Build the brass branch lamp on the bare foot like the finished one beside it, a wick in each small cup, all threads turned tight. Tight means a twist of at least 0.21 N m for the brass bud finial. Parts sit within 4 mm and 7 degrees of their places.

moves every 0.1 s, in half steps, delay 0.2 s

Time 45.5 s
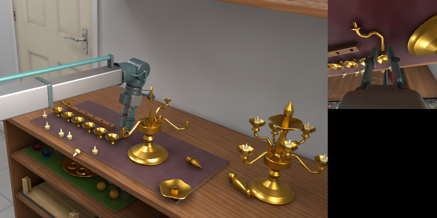C524 R474664570484598486564500424024e465608559

R504536502500496500500
R504548502
R501546502
R500534500
R500522500
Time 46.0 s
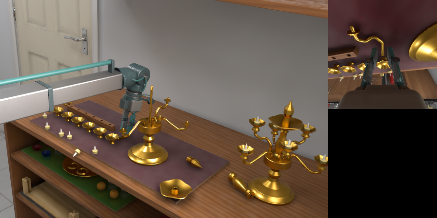C524 R474671570485598486566500425024e466614560

R500512500
hold
hold
R500500500500500500476
hold
hold
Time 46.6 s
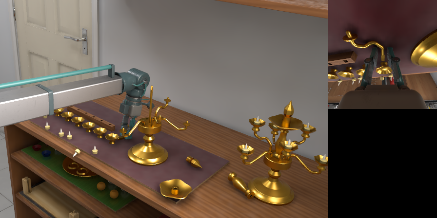C524 R474674570485598486566500425024e466617560

hold
hold
hold
hold
hold
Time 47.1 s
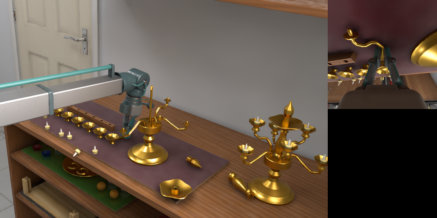C524 R474674570485598486566500425008e466617560

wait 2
R500478500
R500454500501498502500
R500428500503492500500
R500416503506478501500
R504416512510444500500
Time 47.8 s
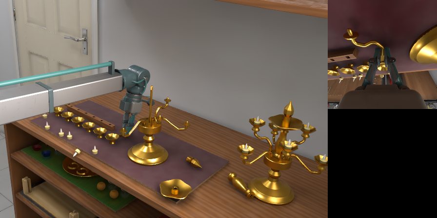C524 R474667570484598486567500426008e466611559

R506428525514410500500
R511452544516388499500
R514478559516380499500
R518502568513378498500
R519516569512378496500
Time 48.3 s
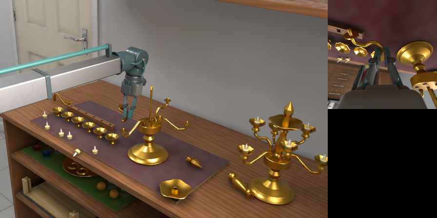C524 R476653577493599489598505482008e463598564

R518524571508376494500
R516526569505376494500
R517528566501376492500
R516532565500380493500
R514534561497398492500
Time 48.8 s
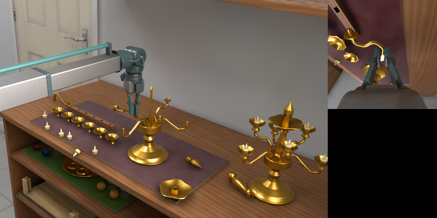C524 R480658592505600494571501571008e461602577

R512532555498422494500
R510522535499454496500
R506510515
R501502502500494500500
hold
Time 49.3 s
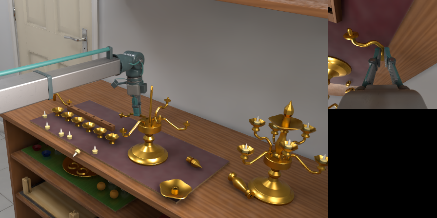C524 R483664603512599497524500597008e460608584

hold
R493514490497500500500
R487530485496500498500
R487542485
R493542493
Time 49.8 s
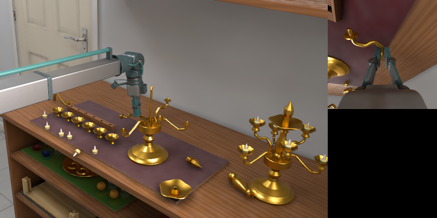C524 R481666601512599496523501597008e459610584

R498534497
R500522500
R500512500
hold
hold
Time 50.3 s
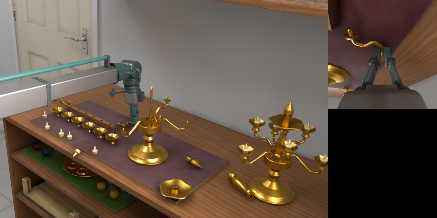C524 R481673600513599496523501597008e458616583

R500502500500500500510
R500502500500500500508
hold
hold
hold
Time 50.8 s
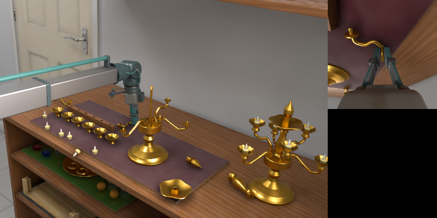C524 R481674600513599495523501597016e458616583

hold
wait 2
R498478501499500498500
R497456502496500491508
R485434506488504462500
R470428509481506431500
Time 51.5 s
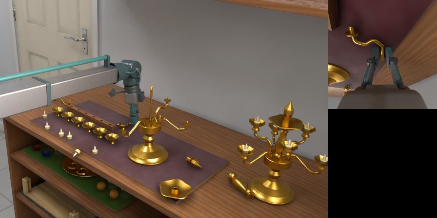C524 R480670600515599495523502597016e457614583

R453442516478506416500
R449462518478504416500
R469492512481504428500
R497512502485502437500
R526526492488502448500
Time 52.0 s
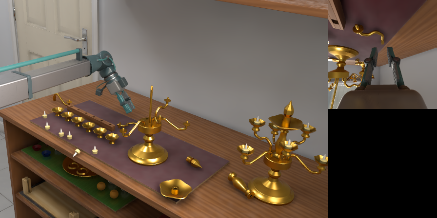C524 R472660603567571478529502596024e424616593

R538528488490502454500
R530520491493502469500
hold
hold
R500500500
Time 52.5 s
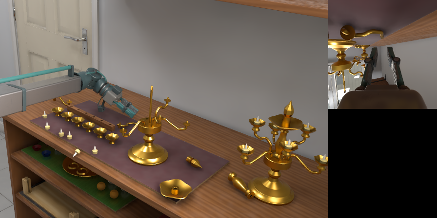C524 R478664601582550474530500595024e419633594

hold
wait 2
R502510499496498488500
R503522498493498480500
R502540499495500482500
R502548499498500490500
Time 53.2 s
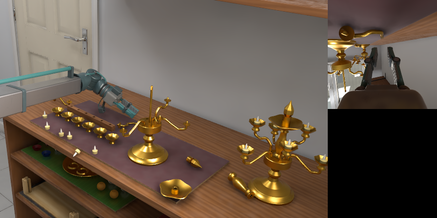C524 R478665601584547474530500595024e418637594

R502540499
R500528500
hold
hold
hold
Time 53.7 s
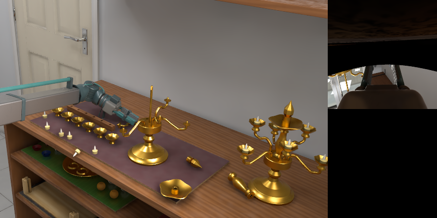C524 R478673601587541473530500596024e417646595

R500500500500500500476
hold
hold
hold
hold
hold
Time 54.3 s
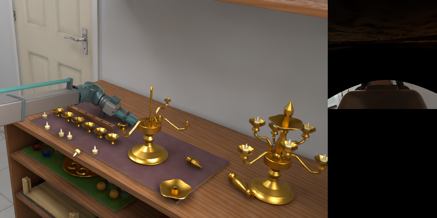C524 R478673601587540473529500596009e417646595

hold
hold
R502474496513504498500
R506446491534508496500
R517426476568516492500
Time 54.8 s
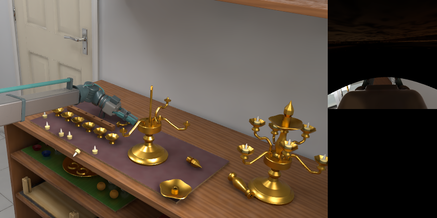C524 R478673601587541473530498595008e417645594

R527428462598522490500
R538442446617528489500
R544458437622532493500
R550472431624534499500
R550486428624536503500
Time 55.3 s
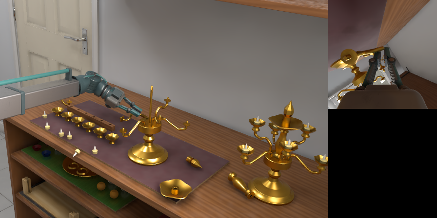C524 R486658591587549493544430556008e422629576

R552496427625536508500
R550504428620536511500
R546516434600530513500
R539522444575522513500
R524518464543512509500
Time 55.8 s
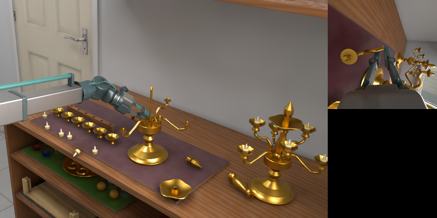C524 R496658576585551514553419476008e432627549

R510510483519506503500
hold
hold
hold
R496516498492500496500
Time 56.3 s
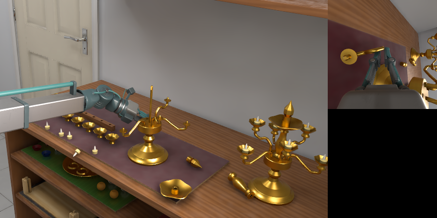C524 R499661572584551519554427458008e435629542

R492532496487500492500
R492544496487500492500
R495544496
R499534498
R500522500
R500512500
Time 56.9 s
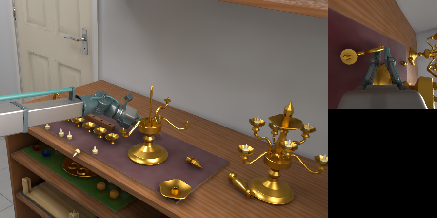C524 R498669571586548516550422463008e433637543

hold
hold
hold
R500500500500500500510
R500500500500500500508
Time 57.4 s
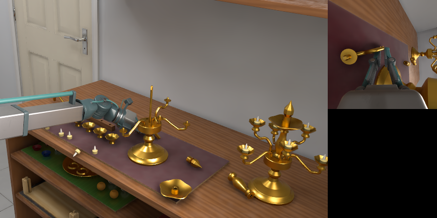C524 R498670571586548516551422463008e433639543

hold
hold
hold
hold
hold
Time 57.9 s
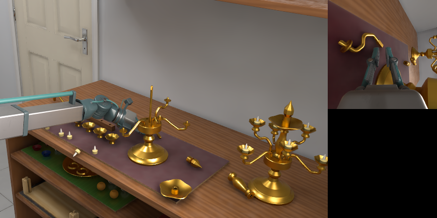C524 R498670571586548516551422463016e433639543

hold
hold
hold
hold
R500476500507504507500
R498454501518512515500
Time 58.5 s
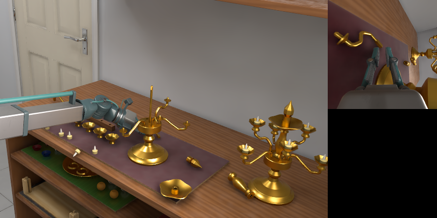C524 R498670571586548516551422463016e433639543

R501446502542530532500
R501456504563548549508
R503466505577564561500
R503470508577572565500
R507470510571580567500
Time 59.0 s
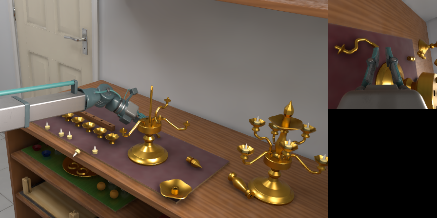C524 R498662571577562514554449433016e439622544

R509476516564586567500
R515486521556592566500
R519496523550598565500
R519508523542602563500
R518514522535606564500
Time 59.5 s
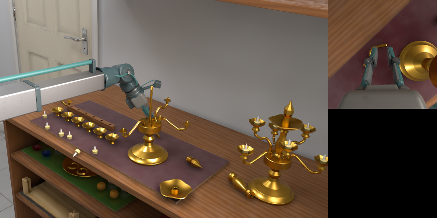C524 R500657574547587513504512401024e459606550

R517520520525608563500
R514524520516606562500
R513528518509596555500
R511528516502580545500
R507520510499552527500
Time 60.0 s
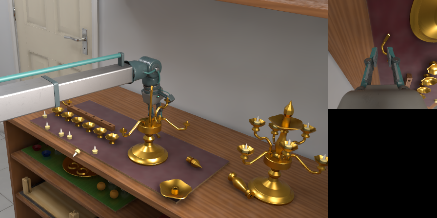C524 R504660579510599510424514437024e482605556

R503510505499524513500
R500502500
hold
R502500499500500500500
R502502499
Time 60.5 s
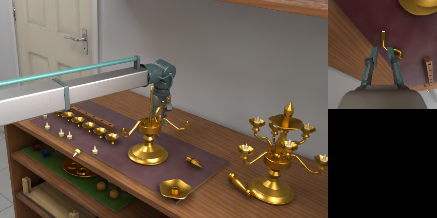C524 R505664581496599510407500462024e489607558

R500516497500506500500
R499532496500510500500
R499546496
R499550496500504500500
R500540497
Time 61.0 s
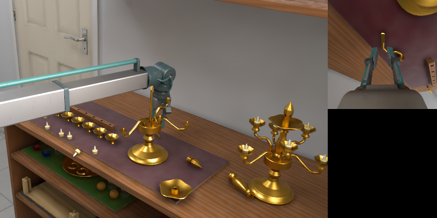C524 R505668580496599510406500466024e489611558

R500524500
R500510500
hold
R500502500500500500476
hold
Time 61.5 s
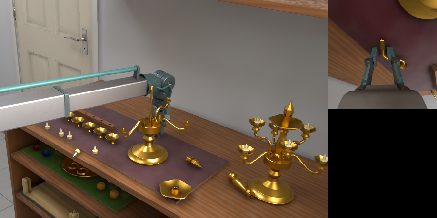C524 R505674580497599510406500467024e488616557

hold
hold
hold
hold
hold
hold
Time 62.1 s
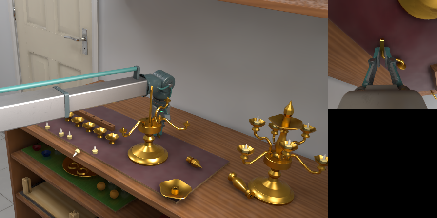C524 R505674580496599510406500467009e489616557

R500480500
R500460500
R498436501
R495428503500494500500
R482434510501472502500
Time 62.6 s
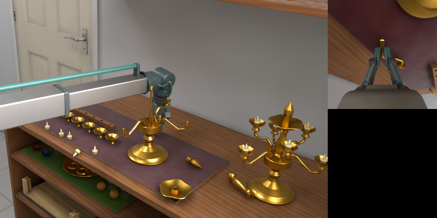C524 R505668580497599510406500467008e488611557

R465452517502444506500
R448482527505416507500
R438510534506400508500
R438530534509406509500
R447534529509422509500
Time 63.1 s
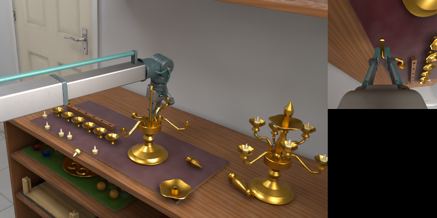C524 R497660584489599509430499429008e485604562

R467524516506452505500
hold
R497504502501494502500
hold
R500500500
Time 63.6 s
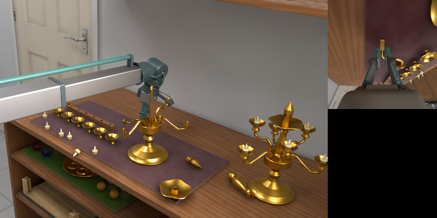C524 R490664588482598508460500408008e482609566

R499502498
R492514499494500502500
R486528500490500502500
R487538502
R493538500
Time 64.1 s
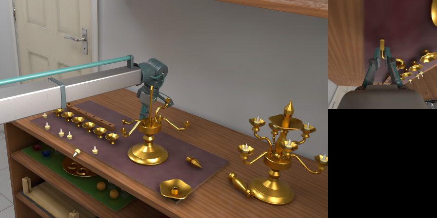C524 R488668588481598504460496408008e482611567

R499530498497500500500
R500520500
hold
R500504500
hold
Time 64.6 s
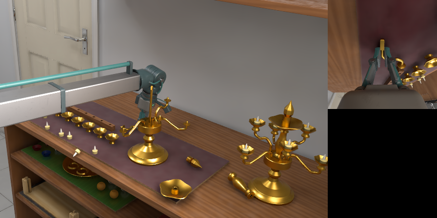C524 R488673588481598502460494408008e481616569

hold
R500500500500500500510
R500500500500500500508
hold
hold
hold
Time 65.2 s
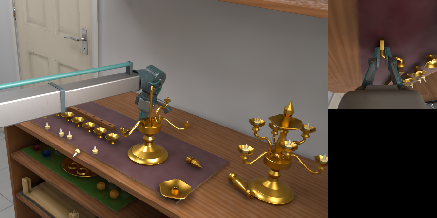C524 R488673588481598502460495408017e481616569

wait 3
R500478500
R500456500500494497500
R500448500499464488500
R500458500498432477500
R500468500493404469500
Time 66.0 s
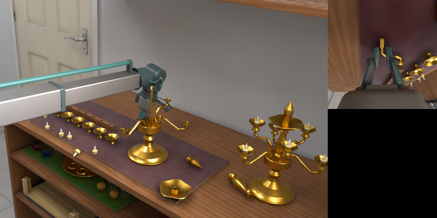C524 R488667588484599501466495406016e480611569

R502474499486392466505
R500474500480384468500
R498476501472384471500
R497476502464384474500
R495476503457386477500
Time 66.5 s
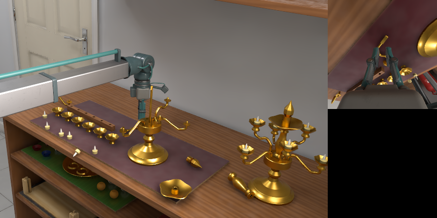C524 R488662588509599489536487408021e465605575

R492480506447388481500
R489486508441392482500
R487498509434396485500
R487508509429400489500
R489516505421404492500
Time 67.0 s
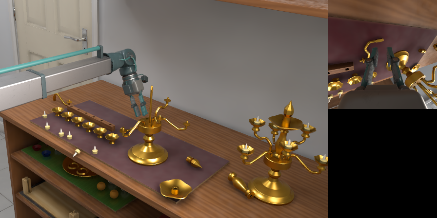C524 R486657589544586475587452487021e447608583

R493520505415410494500
R495520503410416497500
R497522502407424499500
R498522501412436500500
R500524500425450501500
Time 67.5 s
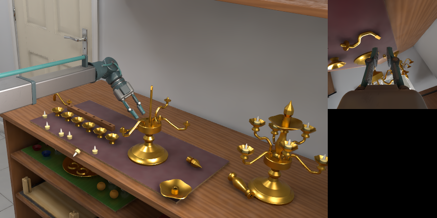C524 R484661590567566465568466565021e432624590

R500516500451470500500
R500510500
R500502500493496500500
hold
hold
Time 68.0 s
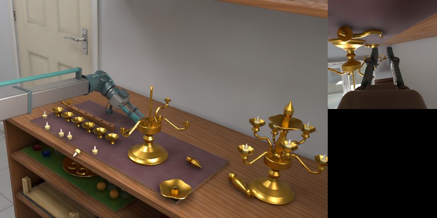C524 R484665590577550461545500589021e428634591

R500526497
R499550496502498499500
R499556496
R500540497500498500500
R500520500
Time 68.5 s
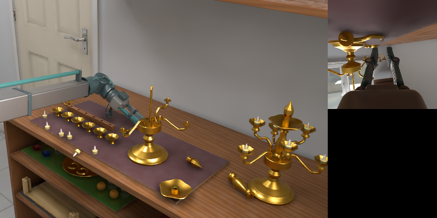C524 R484670590578550461545500589021e427639590

R500508500
hold
R500500500501500502479
hold
R500500500500500500500
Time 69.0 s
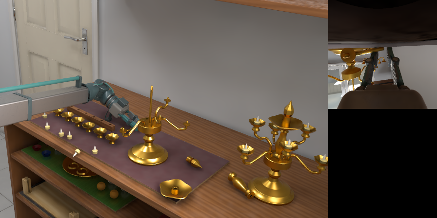C524 R484674590578550462544500590021e428642590

hold
hold
hold
hold
hold
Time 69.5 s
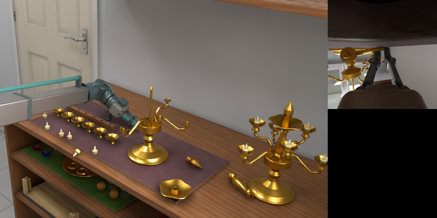C524 R484673589578550462544500590008e428642590

hold
hold
R499470496508502501500
R502436489519506503500
R504398468553516509500
R505384448586526515500
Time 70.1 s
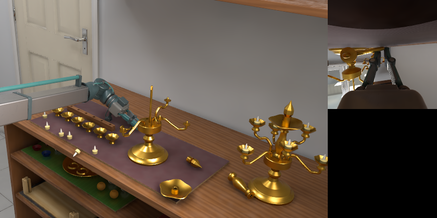C524 R484667589576554464546494588008e428636589

R507378427609538524500
R506384415614546530500
R508392404612554539500
R509400398608558546500
R511406390602562555500
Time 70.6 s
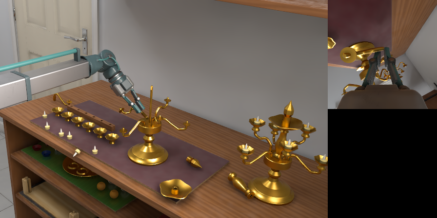C524 R486641571555584501576450541008e438598556

R512414384597562562500
R511428380589560567500
R511442380579554567500
R509470401553538551500
R507494429531522530500
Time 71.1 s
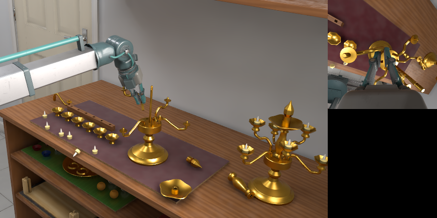C524 R488624544523586545596489473008e454580508

R505508465512508514500
hold
hold
hold
hold
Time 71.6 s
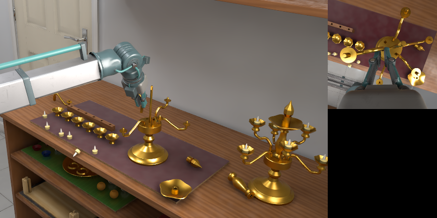C524 R489625538518584551594500467008e459581495

R497510500497500495500
R496518498495498489500
R496524498494498487500
R498524497495498489500
R499526498495498493500
R499524498
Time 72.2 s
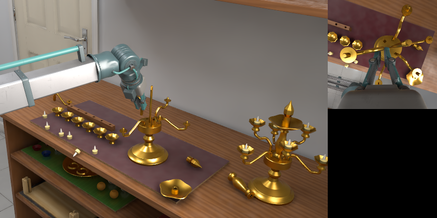C524 R489628538522585549595494468008e455584496

R500516500
hold
hold
hold
R500504500
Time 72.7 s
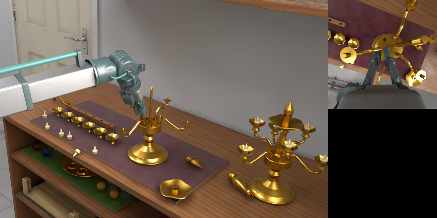C524 R489632537523585547595491469008e455587496

R498508501
R498512501
R498514501
hold
hold
hold
